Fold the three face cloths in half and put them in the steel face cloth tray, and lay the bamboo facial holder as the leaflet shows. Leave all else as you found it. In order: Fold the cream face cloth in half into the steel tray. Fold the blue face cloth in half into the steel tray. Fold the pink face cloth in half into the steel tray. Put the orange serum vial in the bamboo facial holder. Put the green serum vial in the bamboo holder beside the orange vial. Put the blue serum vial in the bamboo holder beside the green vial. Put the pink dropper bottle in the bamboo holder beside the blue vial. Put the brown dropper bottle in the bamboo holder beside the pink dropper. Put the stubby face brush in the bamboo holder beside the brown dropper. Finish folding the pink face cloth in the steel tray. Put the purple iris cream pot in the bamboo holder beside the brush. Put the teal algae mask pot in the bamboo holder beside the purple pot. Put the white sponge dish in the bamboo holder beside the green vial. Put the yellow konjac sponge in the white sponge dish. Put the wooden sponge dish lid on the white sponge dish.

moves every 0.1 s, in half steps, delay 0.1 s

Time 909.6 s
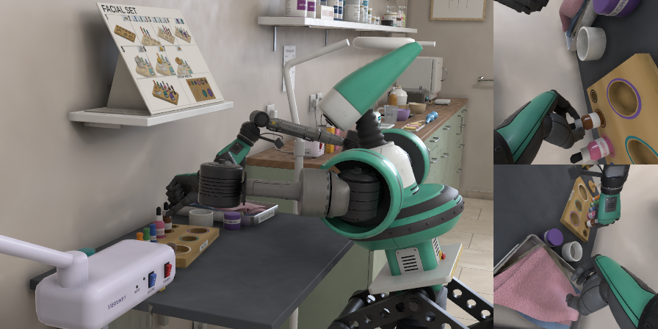C511 R484617775480590538440519423026t515526624i521568625m504567625r487567622l473570609e586588788 L445625715429566475532498405007t515470624i516440626m506455563r490457556l478458550e483584620

L500508500
L500498500
hold
hold
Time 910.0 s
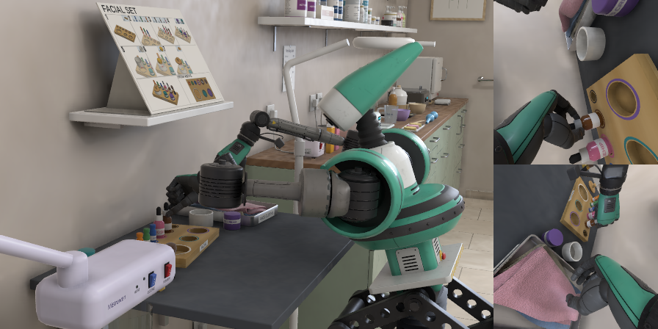C511 R484617775480590538440519423026t515526624i521568625m504567625r487567622l473570609e586588788 L445626715429565475532499405007t514470624i516440626m506455563r490457556l478458550e483585620

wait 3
Lt501489497i502510497
Lt500498500i500502500
Lt500501500i500499500
Lt500501500i500499500
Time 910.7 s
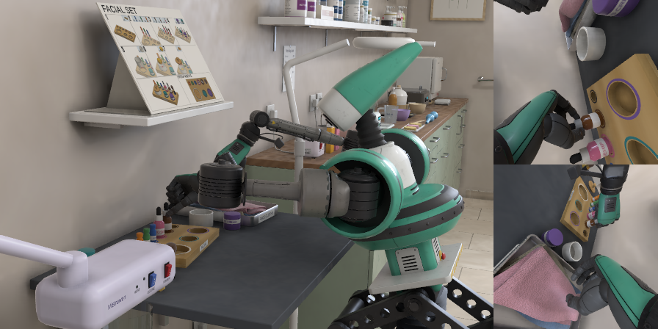C511 R484617775480590538440519423026t515526624i521568625m504567625r487567622l473570609e586588788 L445625715429566475532498405009t515471625i515439626m506455563r490457556l478458550e483584620

Lt500502499i500498499
Lt500502500i499498500
Lt500507500i499491500m500501503r500502502l500501502
Lt500508500i499489500m500502504r500501504l500501503
Lt500505500m500503505r500503504l501502506
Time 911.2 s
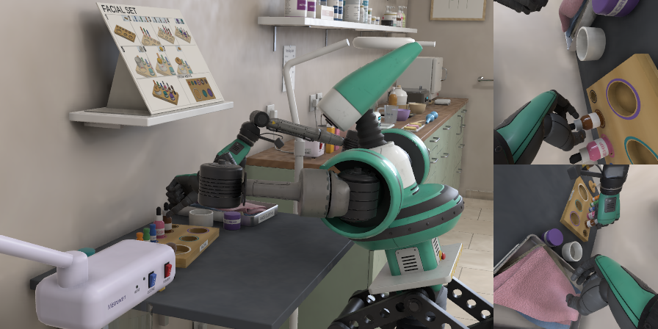C511 R484617775480590538440519423026t515526624i521568625m504567625r487567622l473570609e586588788 L445625715429566475532498405017t515476625i515432626m506456565r490458557l478459552e483584620

Li500496500m500500506r500501506l501501503
Lm500499506r500501503
Lm500500503r500500502l500500502
Lm500500502r500500502
